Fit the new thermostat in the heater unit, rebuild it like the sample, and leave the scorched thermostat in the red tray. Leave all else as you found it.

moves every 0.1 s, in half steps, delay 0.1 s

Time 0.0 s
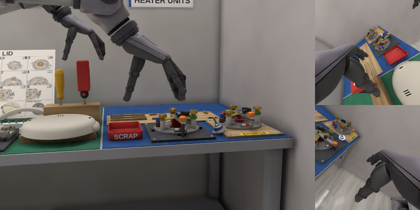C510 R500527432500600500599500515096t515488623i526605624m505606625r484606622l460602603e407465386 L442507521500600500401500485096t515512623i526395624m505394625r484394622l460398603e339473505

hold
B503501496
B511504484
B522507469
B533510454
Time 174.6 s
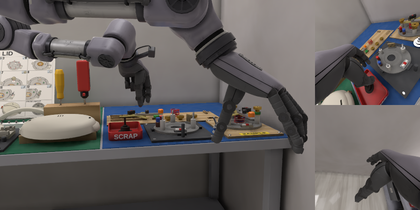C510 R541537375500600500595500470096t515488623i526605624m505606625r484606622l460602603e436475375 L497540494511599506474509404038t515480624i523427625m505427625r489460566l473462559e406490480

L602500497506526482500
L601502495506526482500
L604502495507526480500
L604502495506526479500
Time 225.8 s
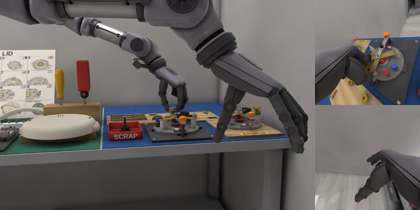C510 R541537375500600500595500470096t515488623i526605624m505606625r484606622l460602603e436475375 L515550517500600501419499558018t515471624i522436626m505439625r488458556l472461551e425464536

L496502502498592503500
L496502502498598503500
L494502501499604502500t500491498i499510497r500499499l500499500
L494500501500606503500
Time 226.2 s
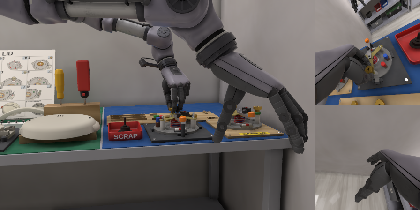C510 R541537375500600500595500470096t515488623i526605624m505606625r484606622l460602603e436475375 L515550517501600501475500597018t515471624i522436626m505439625r488458556l472461551e442466530

L496502502502606504500
L498502503502606504500
L498500503500606503500
L498500503502606504500
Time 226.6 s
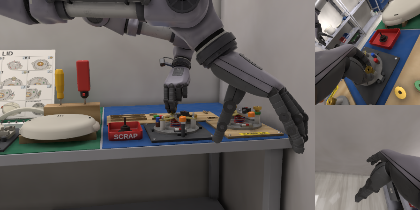C510 R541537374500600500595500470096t515488623i526605624m505606625r484606622l460602603e436475375 L514550517501600500552500585018t514472624i522437625m505440625r488457555l472460551e463469511

L499500502503604502500
L499500502502584501500
L499500502502544501500t502489498
hold
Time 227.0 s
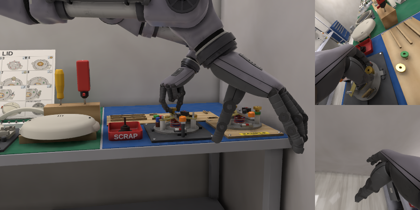C510 R541537374500600500595500470096t515488623i526605624m505606625r484606622l460602603e436475375 L514550517500600499594500534019t515473624i522438625m505441625r488457555l472460551e471469499

hold
hold
Lt501493499i500504499m500503499
L500500503501496498500t500499500i500501500m500501500
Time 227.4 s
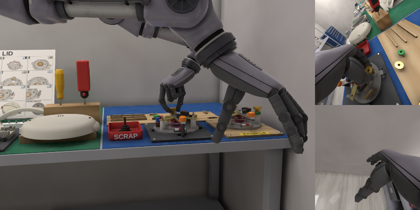C510 R541537374500600500595500470096t515488623i526605624m505606625r484606622l460602603e436475375 L514550517500600500594500533019t515473625i522438625m505440625r488457555l472460551e471470499

L500500503501488498500t500501500i500499500m500499500
L500500503500472500500
L500502503500440500500t500501500i500499500m500499500
L500502503500410500500t500501500i500499500m500499500
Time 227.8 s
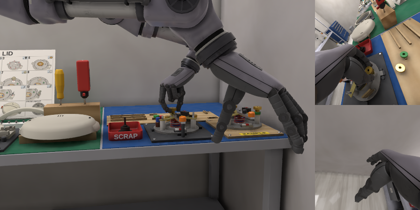C510 R541537374500600500595500470096t515488623i526605624m505606625r484606622l460602603e436475375 L514550517500600501584500555022t515475625i522436625m505438625r488457555l472460551e469469503

L500500503498398499500t500504500i500496500m500497500
L502498501498394499500t500503500m500497499
L500498500498394499500t500501500
L501498498497394498500
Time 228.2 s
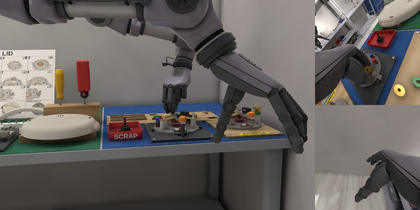C510 R541537375500600500595500470096t515488623i526605624m505606625r484606622l460602603e436475374 L514550518499600502521498598029t514478625i522433625m505434625r488457555l472460551e453469521

L500498497497394498500
L500498497497392498500
L498498499497398498500m500501500
L498500499497408498500m500502500
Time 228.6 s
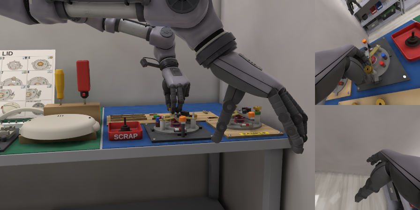C510 R540537375500600500595500470096t515488623i526605624m505606625r484606622l460602603e436475374 L514550518499600501447498585029t514477625i522432625m505433625r488457555l472460551e433464535

L500500497500414497500
L500498497500416497500i500501500
L500498497498418496500m500502500
L501498496498420496500m500503499
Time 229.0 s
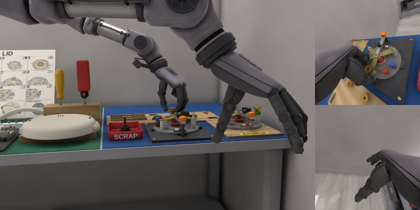C510 R541537375500600500595500470096t515488623i526605624m505606625r484606622l460602603e436475374 L514550518499600501408499538029t514477625i522432626m505435625r488457555l472460551e419467534

L501498496500420497500
L500500497498414499500
L500500497500402497500
L500500497501394498500
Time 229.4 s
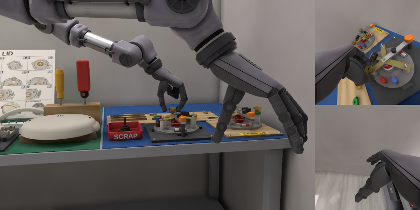C510 R541537375500600500595500470096t515488623i526605624m505606625r484606622l460602603e436475375 L514550518499600500403499475028t514477625i522433626m505436625r488457555l472460551e413477522

L501500498501394498500
L501500498501392498500
L501500498501392498500
L501500498500394500500t500499500i500499500m500496501r500502504l500501503
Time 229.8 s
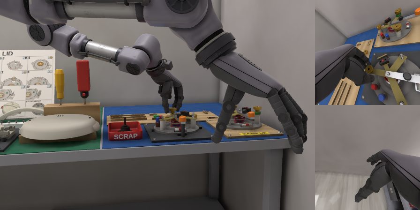C510 R540537374500600500595500470096t515488623i526605624m505606625r484606622l460602603e436475375 L514550517500600500449500414027t514477625i522433626m505437624r488457555l472460551e421486504

L501498498500392500500m500495501l500502504
L502498497500392500500t500498500r500501505l500502505
L501500498500394500500r500501506l500501504
L501500498502392501500r500501505l500501504
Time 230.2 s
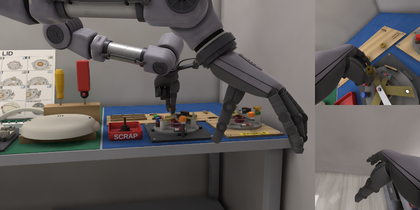C510 R540537375500600500595500470096t515488623i526605624m505606625r484606622l460602603e436475375 L514550517501600500526499403028t515475625i522432626m505432625r489459562l473462556e439487493

L501500498500392503500r500501504
L501498498499394502500r500500502
L502498501500396500500l500500501
L500498500499410502500r500500501
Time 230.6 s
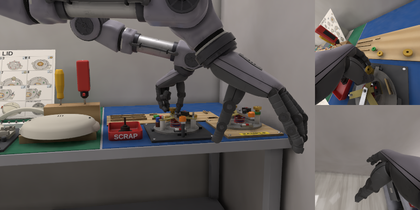C510 R541537375500600500595500470096t515488623i526605624m505606625r484606622l460602603e436475375 L514550517501600500587500450028t515475625i522432626m505432625r489460565l473463559e459479491

L500498500499448502500
hold
hold
hold
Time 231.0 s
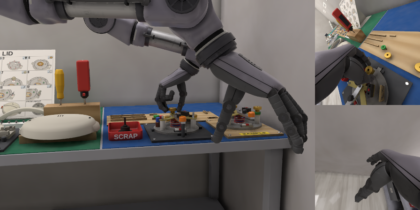C510 R540537375500600500595500470096t515488623i526605624m505606625r484606622l460602603e436475375 L514550517500600500596500471028t515475625i522432626m505432625r489460566l473463559e464476492

Lt500495500i500504500m500503500
Lt500493500i499506500m500505500
Li499506500m500505500
L499500502500502500500t500499499m500505500
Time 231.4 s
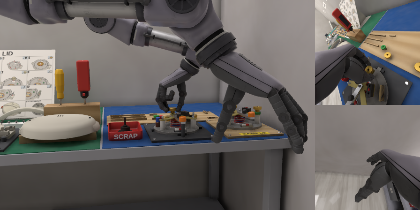C510 R541537375500600500595500470096t515488623i526605624m505606625r484606622l460602603e436475375 L514550517500600500596500471021t514472625i522436626m505436625r489460566l473463559e464476492

Li500501499m500505500
L498500499500504500500m500503500
L500500500500512500500t501490498i500504499m500501499r500500499
L500500500500524500500t502485497i499507499m500502498r500500497l500500498
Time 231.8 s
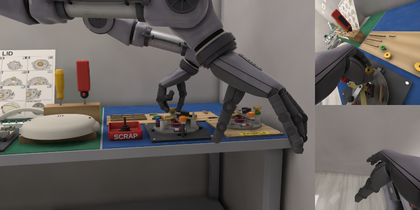C510 R541537375500600500595500470096t515488623i526605624m505606625r484606622l460602603e436475375 L514550517500600500594500466021t514473625i522437625m505439626r489460566l473463559e463477492

L500500500500554500500m500503498
L500500500500588500500t501488497r500500497l500500497
L500500500500602500500t501488497i499508498m500504498r500500497
L500500500501604498500t501487497i499509497m500505498r500500497l500500498
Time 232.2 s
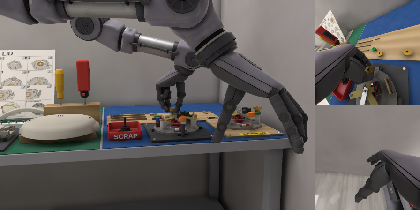C510 R541537375500600500595500470096t515488623i526605624m505606625r484606622l460602603e436475375 L514550517500600499561500421019t515471625i522436626m505438625r489460562l473463556e451483491

L500500500501606498500t501485496i499510497r500500497l500500498
L500500500501606498500m500505498r500499497l500500498
L500500500500606500500r500499497l500499498
L498500499500608500500l500499498
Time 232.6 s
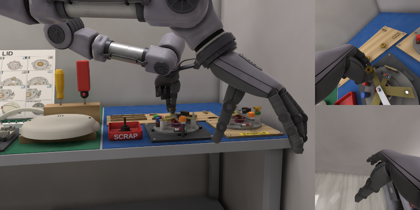C510 R541537375500600500595500470096t515488623i526605624m505606625r484606622l460602603e436475374 L514550517499600500486500401018t515471625i522436626m505439625r488459558l473462554e430487497

L498500499498604499500r500499498l500499498
L498500499498606499500
L498500499498606499500
L498500499498606499500r500499499l500499499
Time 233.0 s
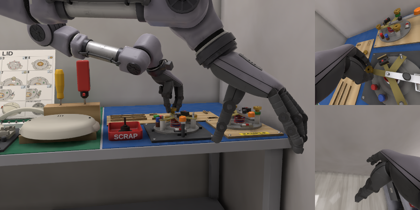C510 R541537375500600500595500470096t515488623i526605624m505606625r484606622l460602603e436475374 L514550517499600501420500440018t515471625i522436626m505438625r488458556l473461552e415482512

L498502499497604500500
L498502499497600500500
L498500499496594499500
L498500499497584500500
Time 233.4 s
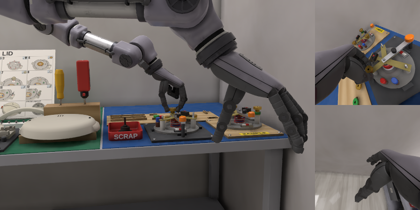C510 R541537375500600500595500470096t515488623i526605624m505606625r484606622l460602603e436475375 L514550517500600501401500510018t514470624i522436626m505438625r488457555l472461551e415472528

L497502500499578502500
L497502500499578502500t501487497l500499499
L497502500499580502500
L497502500499584502500i499511497m500506498
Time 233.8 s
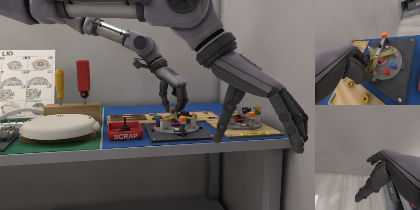C510 R541537375500600500595500470096t515488623i526605624m505606625r484606622l460602603e436475375 L514550517500600501423499564018t514470625i522436626m505438625r488457555l472460551e425464536

L497502500499592502500
L497502500499602502500t502486496
L497502500499604502500
L497502500500606503500
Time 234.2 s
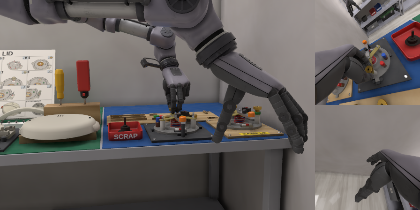C510 R541537375500600500595500470096t515488623i526605624m505606625r484606622l460602603e436475375 L515550517501600500485500599018t514470625i522436626m505438625r488457555l472460550e443466530

L497502500502606501500
L497502500502604501500
L497502500503606502500
L497500500503606502500
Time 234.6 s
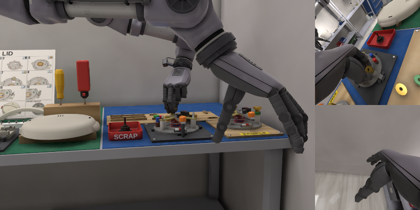C510 R541537375500600500595500470096t515488623i526605624m505606625r484606622l460602603e436475375 L514550517501600499559500581018t514471625i522437626m505438625r488457555l472460550e463469512

L497500500503608502500
L497500500503588502500
L499500502503546502500
hold
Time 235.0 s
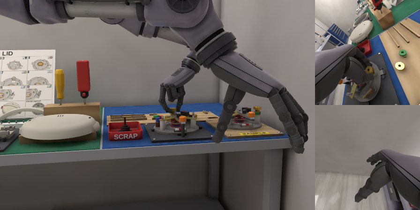C510 R541537375500600500595500470096t515488623i526605624m505606625r484606622l460602603e436475375 L514550517500600499594501533018t514472625i522438626m505440625r488457555l472460550e471469499

hold
hold
L499502502501498498500t501491498i500505499m500502499
L499502502501496498500t500499500i500501500m500501500
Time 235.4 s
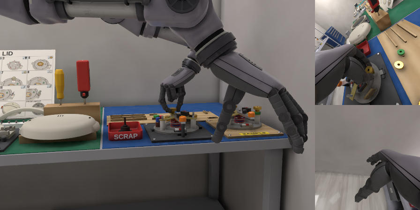C510 R541537375500600500595500470096t515488623i526605624m505606625r484606622l460602603e436475375 L514550517500600500594500533019t514472625i522437626m505439625r488457555l472460550e471469499

L499500502501488498500t500501500i500499500m500499500
L499500502500472500500
L499502502500440500500t500500499i500499500m500499500
L502502501500412500500t501500500i500498500m500498500
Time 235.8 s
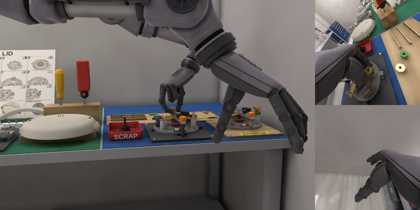C510 R541537374500600500595500470096t515488623i526605624m505606625r484606622l460602603e436475375 L514550517500600500584500555022t514474625i522436626m505438625r488457555l472460550e469469503

L500500503500398500500t501504500i500495500m500495500
L500498503498394499500t501504500i501495500m500493500r500502505l500502504
L500498500498394499500t501501500r500503506l501503505
L500500500498394499500t500498499i500499499m500498500r500502507l501502506
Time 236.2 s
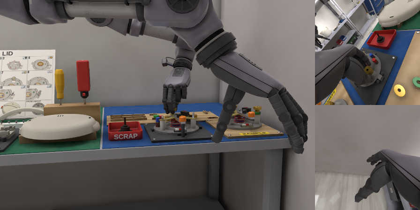C510 R540537375500600500595500470096t515488623i526605624m505606625r484606622l460602603e436475375 L514551518499600501522499597032t515478625i522431626m505431625r489460559l473462554e454469521

L500500497498392496500r500500506l500501505
L498498499498392496500t500498500m500501500
L498498499497400498500l500500502
L501500498498406499500r500500501
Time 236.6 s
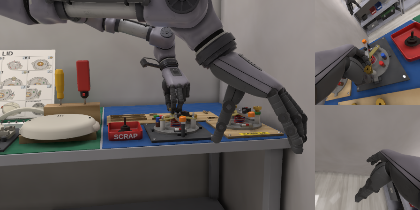C510 R540537375500600500595500470096t515488623i526605624m505606625r484606622l460602603e436475374 L514550518499600501448499585028t515475624i522431625m505432625r489460565l473463559e433464535

L501502498500412497500l500500501
L501500496498418496500
L501498496500422497500
L502498497500420497500
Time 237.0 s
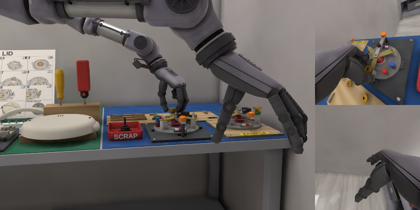C510 R540537375500600500595500470096t515488623i526605624m505606625r484606622l460602603e436475374 L514551518498600500408498539028t515475625i522431625m505432625r489460566l473463560e420467534

L502498497501418496500
L500500497502416497500
L501500498501406498500
L501500498501396498500
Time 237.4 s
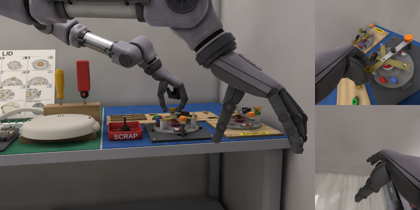C510 R540537375500600500595500470096t515488623i526605624m505606625r484606622l460602603e436475375 L514551517499600499403499476028t515475625i522431625m505432625r489460566l473463560e413477522

L503498500501392498500
L503498500503394500500
L503498500503396500500
L502500497503394500500
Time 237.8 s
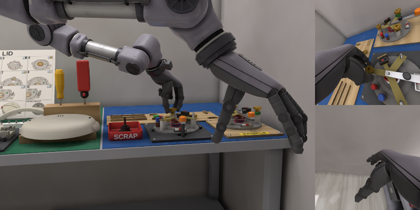C510 R540537375500600500595500470096t515488623i526605624m505606625r484606622l460602603e436475375 L514550517500600499449499414028t515475625i522431625m505432625r489460566l473463560e421486504

L501500498502392501500
L501498498502394501500
L501498498502396501500
L501498498502392501500
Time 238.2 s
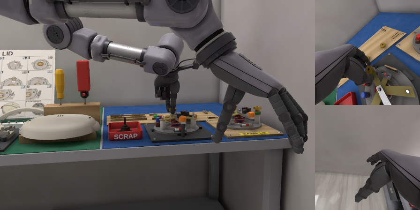C510 R540537375500600500595500470096t515488623i526605624m505606625r484606622l460602603e436475375 L514551517501600500526499403028t515475625i522431625m505432625r489460566l473463560e439487493

L503498500499392502500
L502498501499392502500
L500498500500394503500
L501498498500412503500
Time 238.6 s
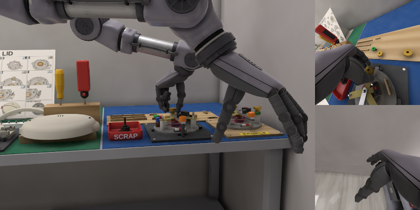C510 R541537375500600500595500470096t515488623i526605624m505606625r484606622l460602603e436475375 L514551517501600500587499451028t515475625i522431625m505432625r489460566l473463560e459479491

L500496500499450502500
hold
hold
L501500498
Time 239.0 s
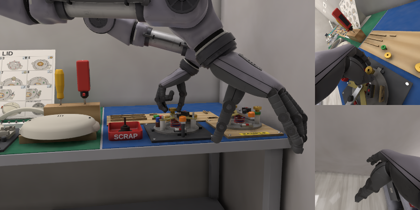C510 R540537375500600500595500470096t515488623i526605624m505606625r484606622l460602603e436475375 L514550517500600500596500471028t515475625i522431625m505432625r489460566l473463560e464476492

Lt500499500i500502500m500503500
Li500504500m500505500
Li500504500m500505500
L500500500500502500500i500504500m500505500
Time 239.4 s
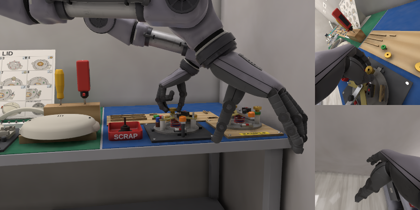C510 R541537375500600500595500470096t515488623i526605624m505606625r484606622l460602603e436475375 L514550517500600500596500471024t515474625i522434625m505436625r489460566l473463560e464476492

Li500504500m500505500
L500500500500502500500i500504500m500505500
L502500501500506500500t500496499i500501500m500501499
L502500501500514500500t501491498i500502499m500502498r500500499l500500499
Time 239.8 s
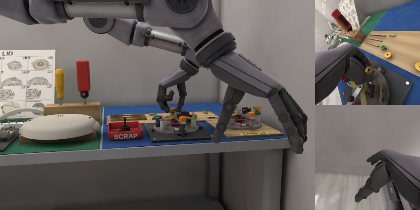C510 R540537375500600500595500470096t515488623i526605624m505606625r484606622l460602603e436475375 L514550517500600500595500468021t515474625i522437626m505440626r489460566l473463560e464477492

L500500500500532500500t501486496i500504498m500504497r500500497l500500497
L500500500501566498500t501486497i500506498m500506498
L500500500501594498500m500506498r500500497l500500497
L500500500500604500500i499507498r500500497l500500498
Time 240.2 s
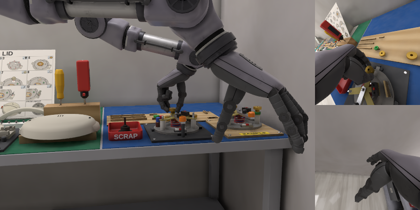C510 R540537374500600500595500470096t515488623i526605624m505606625r484606622l460602603e436475375 L514550517500600500571500430019t515472624i522436625m505440625r489460563l473463556e454482491

L500500500500606500500l500500498
L500500500501606498500r500500497l500500498
L498500499501606498500
L498500499501606498500r500499497l500499498
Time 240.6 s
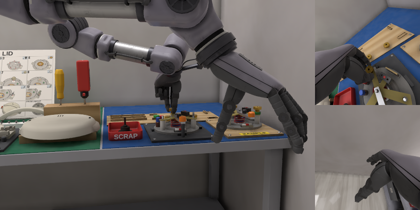C510 R540537375500600500595500470096t515488623i526605624m505606625r484606622l460602603e436475374 L514550517500600500500500400018t516471624i522436625m505440625r489460559l473463554e433487495

L500500500500604500500
L500500500498606499500
L500500500498604499500t499489497r500499499l500499499
L498500499498604499500
